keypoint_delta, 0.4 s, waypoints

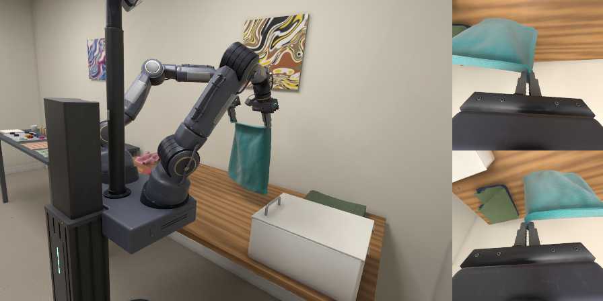R 199 124 1111, 30 91 29, -70 0 71, 5. L 45 124 1269, 30 91 30, -70 0 71, 5. Base. Camera 550, 2 23 97, 100 -8 0

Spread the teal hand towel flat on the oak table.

R505504525506498503498498508 L501503521504498503499498510 B500500500
